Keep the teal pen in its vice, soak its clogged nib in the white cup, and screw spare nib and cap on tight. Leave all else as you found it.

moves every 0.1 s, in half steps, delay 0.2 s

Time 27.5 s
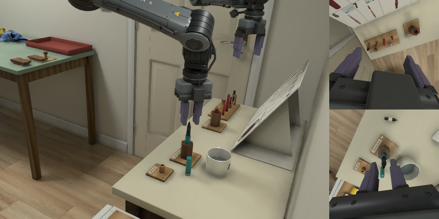C524 R523597444500600500597500524027e453505439 L581562525500600500413500450094e541515606

R500510500
hold
hold
hold
hold
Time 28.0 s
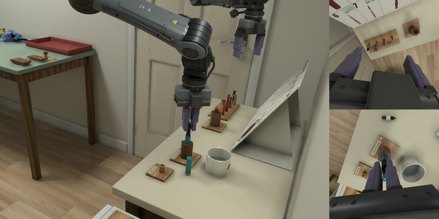C524 R523601444499600500598500519010e453508441 L581562525500600500413500450094e541515606

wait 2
R500500500500456500500
R500500500500410498500
R500500500500396500500
R500500502500394500500e515470472
R500500502500394500500
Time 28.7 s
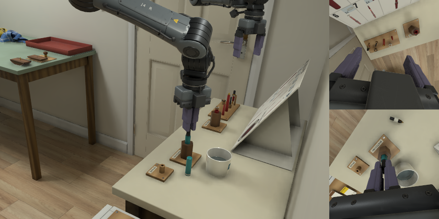C524 R523601444500600500581500559010e454504438 L581562525500600500413500450094e541515606

R500500500500394500500
R500500500500394500500
R500500500500394500500e518470478
R500500500500394500500
R500500500500394500500
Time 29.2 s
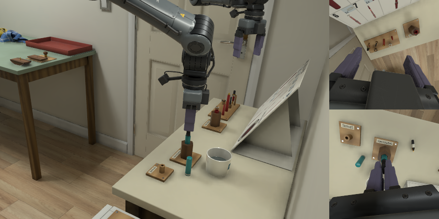C524 R523601444500600500492500600009e459496432 L581562525500600500413500450094e541515606

R500500502500396500500
R500500500500394500500e526468481
R500500500500394500500
R500500500500394500500
R500500500500394500500
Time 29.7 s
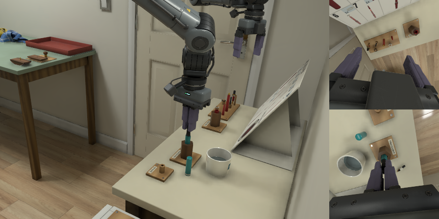C524 R523601444500600500411500545009e465488427 L581562525500600500413500450094e541515606

R500500500500394500500e533466489
R500500500500394500500
R500500500500394500500
R500500500500396500500e518486498
R500500500500394500500e504498500
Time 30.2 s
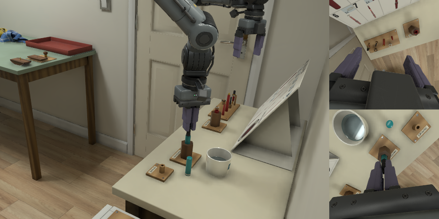C524 R523601444500600500415500448009e473479424 L581562525500600500413500450094e541515606

R500500500500394500500e500500500
R500500500500394500500e496502500
R500500500500394500500e498500500
R500500500500402500510e500500500
R500500500500440500500
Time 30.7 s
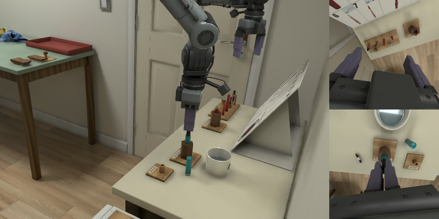C524 R523601444500600500500500400009e474479424 L581562525500600500413500450094e541515606

R500500500500480500500
hold
hold
hold
R500500500500508500500
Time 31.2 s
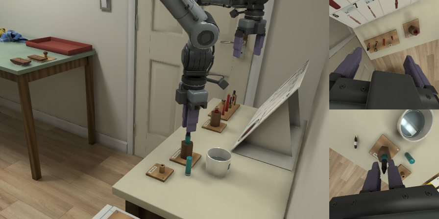C524 R523601444500600500536500407019e474479424 L581562525500600500413500450094e541515606

R500500500500546500500
R500500500500588500500
R500500502500608500500
R500500500500612500500
R500500500500612500500
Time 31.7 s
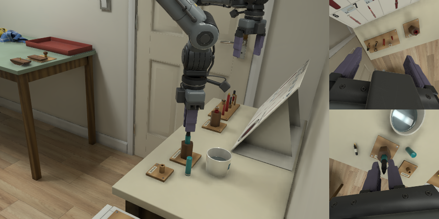C524 R523601444500600500491500400019e469484425 L581562525500600500413500450094e541515606

R500502500500610500500
R500502500500610500500
R500500500500610500500
R500500500500610500500
R498500500500610502500
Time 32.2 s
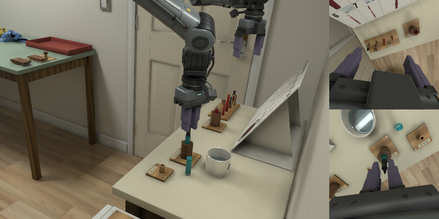C524 R523601444500600500408500460019e461493430 L581562525500600500413500450094e541515606

R500500500500610502500e486526517
R502500500500612500500
R500500500500612500500
R498502500500610500500
R500500500498610500500
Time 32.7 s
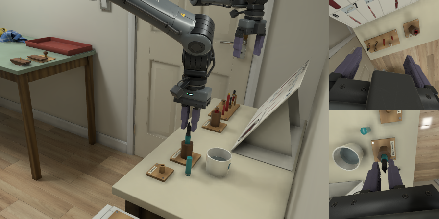C524 R523601444500600500421500561019e456501435 L581562525500600500413500450094e541515606

R500500500500610500500
R502500502500610500500e490522525
R500500500500610500500
R502500500500612500500
R500502500500612500500
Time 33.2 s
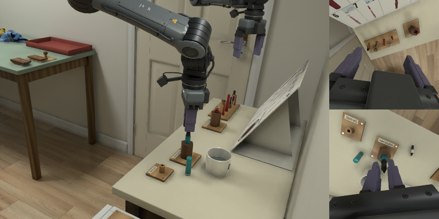C524 R523601444500600500514500599019e452509443 L581562525500600500413500450094e541515606

R500500500500610500500
R498500500500602500481
R500500500500564500500
hold
hold
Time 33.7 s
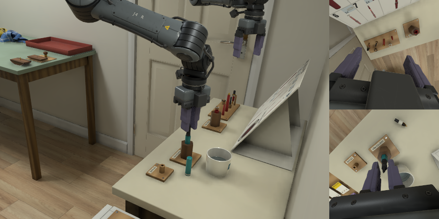C524 R523601444500600500591500542019e450515451 L581562525500600500413500450094e541515606

hold
R500502502500500500500
hold
hold
R500500500500454500500e502486478
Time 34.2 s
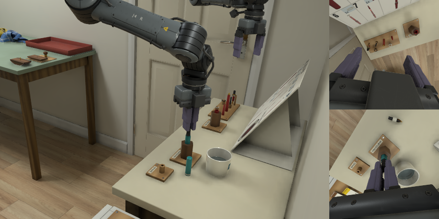C524 R523601444500600500592500538009e451515451 L581562525500600500413500450094e541515606

R500500500500410500500
R500500500500396500500
R500500502500394500500
R500500500500394500500
R500500500500394500500
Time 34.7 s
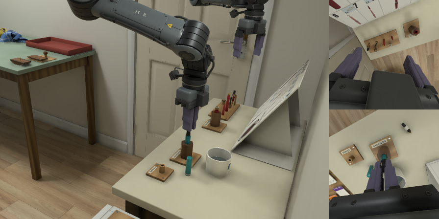C524 R523601444500600500551500586010e452510444 L581562525500600500413500450094e541515606

R500500500500394500500e513470469
R500500500500396500500
R500500500500394500500
R500500500500394500500
R500500500500394500500
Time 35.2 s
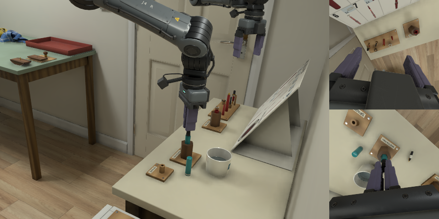C524 R523601444500600500453500588010e455503436 L581562525500600500413500450094e541515606

R500500500500394500500
R500500500500396500500
R500500500500396500500e524470480
R500500500500394500500
R500500500500394500500
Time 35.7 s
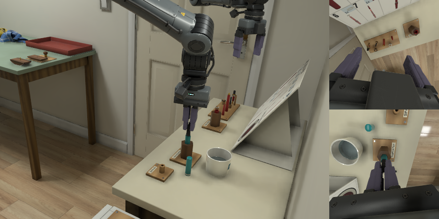C524 R523601444500600500400500507010e459495431 L581562525500600500413500450094e541515606

R500500500500394500500
R500500500500394500500
R500500500500394500500
R502500502500394500500
R500500500500394500500e537466488
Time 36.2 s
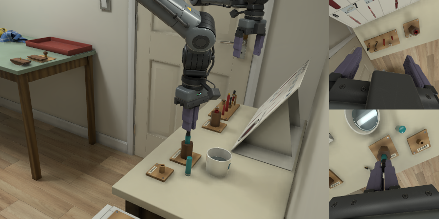C524 R523601444500600500442500419010e466487426 L581562525500600500413500450094e541515606

R500500500500394500500
R500500500500394500500
R500500500500402500510e518484496
R500500500500440500500
R500500500500480500500
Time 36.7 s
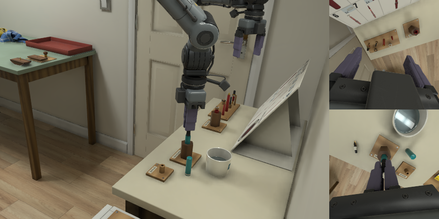C524 R523601444500600500538500408010e474479424 L581562525500600500413500450094e541515606

hold
hold
hold
R500500500500508500500
R500500500500548500500
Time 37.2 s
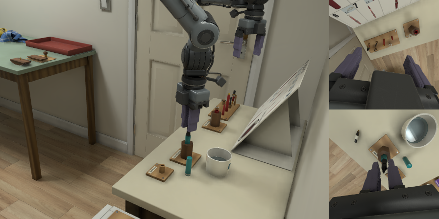C524 R523601444500600500554500416020e474479424 L581562525500600500413500450094e541515606

R500500500500590500500
R498502502500606500500
R500502500500610500500
R500500500500610500500
R500500500500612500500
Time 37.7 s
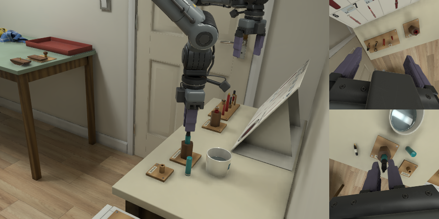C524 R523601445500600500490500401020e467486426 L581562525500600500413500450094e541515606

R500500500500612500500
R500500500500610500500
R500500500500610500500
R500502500500610500500
R500502500500612500500
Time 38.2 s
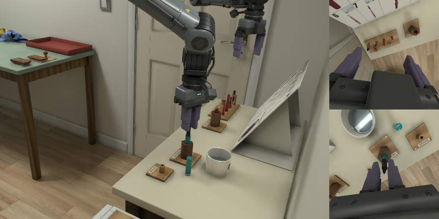C524 R523601444500600500408500461020e459495431 L581562525500600500413500450094e541515606

R500500500500612500500
R500500500500610500500
R500500500500610500500
R500500500500610500500
R500500500500610500500e492522523
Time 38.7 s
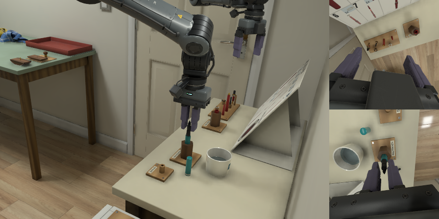C524 R523601444500600500421500562020e454504437 L581562525500600500413500450094e541515606

R500500500500612500500
R500500500500612500500
R500502502500610500500
R500502502500610500500
R500500500500610500500
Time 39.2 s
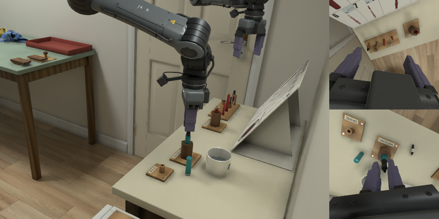C524 R523601444500600500516500599020e451511445 L581562525500600500413500450094e541515606

R500500500500602500480
R500500500500564500500
R500500500500522500500
hold
hold
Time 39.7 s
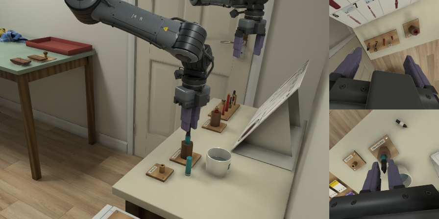C524 R523601445500600500583500556011e450516452 L581562525500600500413500450094e541515606

hold
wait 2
R502500500500454500500e504486478
R502500500500410500500
R500500500500396500500
R500500500500394500500
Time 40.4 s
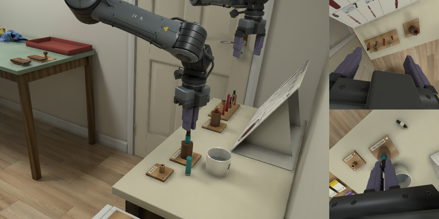C524 R523601444500600500567500574010e451513448 L581562525500600500413500450094e541515606

R500500500500394500500
R502500500500394500500
R502500500500394500500
R502500500500394500500
R500500502500396500500e513470473
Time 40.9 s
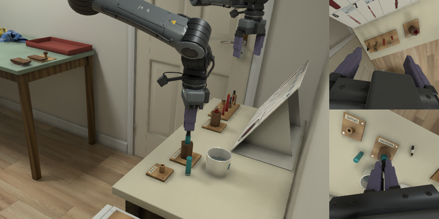C524 R523601444500600500472500596010e453506440 L581562525500600500413500450094e541515606

R500500502500394500500
R500500500502394500500
R500500502502394500500
R500500502500394500500
R500500502500394500500
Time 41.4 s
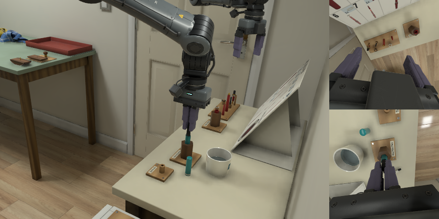C524 R523601444500600500407500537010e457500434 L581562525500600500413500450094e541515606

R500500502502394500500
R500500500502394500500
R500500500500394500500e524466480
R500500500500394500500
R500500500500394500500
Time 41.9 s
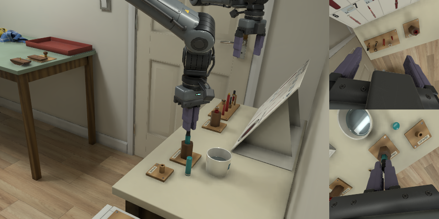C524 R523601444500600500426500432010e463491428 L581562525500600500413500450094e541515606

R500500502500394500500
R500500500500394500500
R500500500500396500500
R500500500500396500500
R500500500500402500510
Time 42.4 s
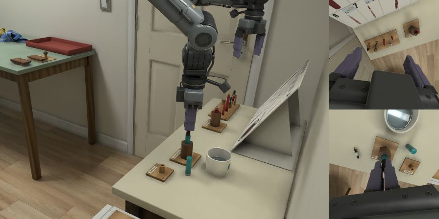C524 R523601444500600500519500402010e470482425 L581562525500600500413500450094e541515606

R500500500500438500500
hold
hold
hold
hold
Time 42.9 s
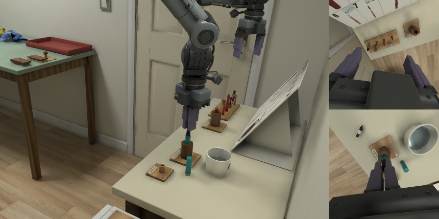C524 R523601444500600500570500428013e475478424 L581562525500600500413500450094e541515606

R500500500500508500500
R500500500500546500500
R500500500500588500500
R500500500500608500500
R500500500500612500500
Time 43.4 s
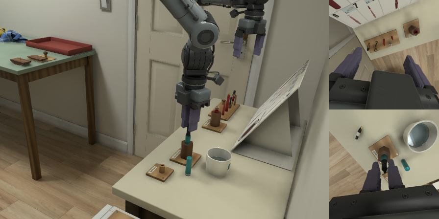C524 R523601444500600500550500413020e471481424 L581562525500600500413500450094e541515606

R500500500500612500500
R500500500500610500500
R500500500500610500500
R500502500500610500500
R500502500500612500500
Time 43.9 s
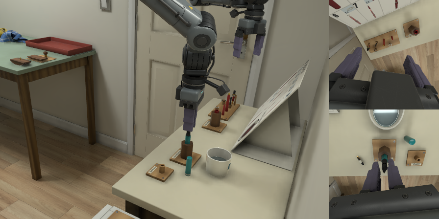C524 R523601445500600500458500409020e464489427 L581562525500600500413500450094e541515606

R500500500500612500500
R500500500500610500500
R500500500500610500500
R500500500500610500500
R500500500500610500500
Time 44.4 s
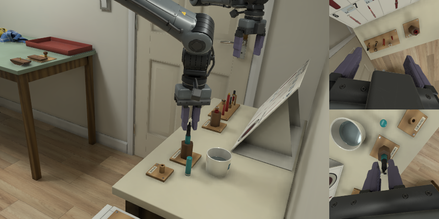C524 R523601445500600500400500504020e457500434 L581562525500600500413500450094e541515606

R500500500500610500500
R500500500500612500500
R500502500500612500500
R500502500500612500500e494522525
R500500500500610500500
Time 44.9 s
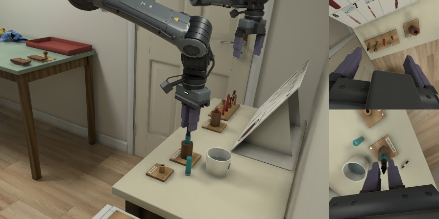C524 R523601444500600500455500589020e452508441 L581562525500600500413500450094e541515606

R502500500500610500500
R500500502500610500500
R500500500500604500480
R500500500500564500500
hold
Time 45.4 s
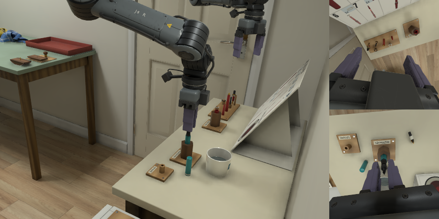C524 R523601444500600500556500583020e450514450 L581562525500600500413500450094e541515606

R502500500500502500500
hold
hold
hold
hold
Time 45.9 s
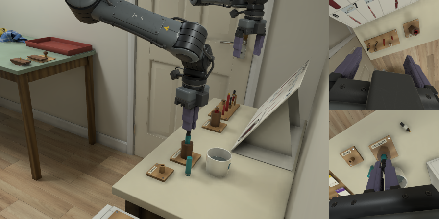C524 R523601444500600500570500571010e451515451 L581562525500600500413500450094e541515606

R500500500500454500500
R500500500500410500500
R500500500500396500500
R500500500500394500500
R500500500500394500500
R500500500500394500500e509470467
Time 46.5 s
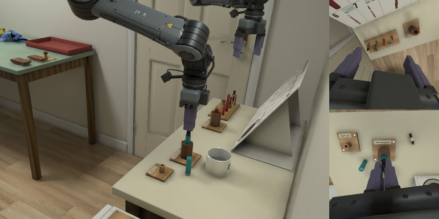C524 R523601444500600500513500599010e452510444 L581562525500600500413500450094e541515606

R500500500500394500500
R500500500500396500500
R500500500500396500500
R500500500500394500500
R500500500500394500500
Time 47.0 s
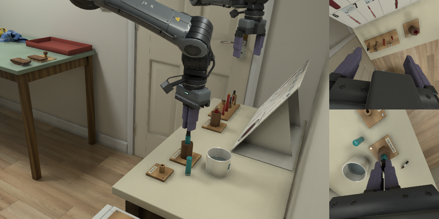C524 R523601444500600500423500564010e455503437 L581562525500600500413500450094e541515606

R500500500500394500500
R500500500500394500500
R502500500500394500500
R500500502500394500500e522466478
R500500502502394500500
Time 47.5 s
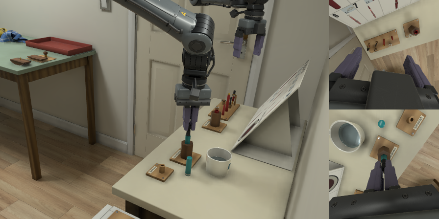C524 R523601444500600499405500467010e460495431 L581562525500600500413500450094e541515606

R500500500502394500500
R500500500500394500500
R500500502500394500500
R500500500500394500500
R500500500500394500500
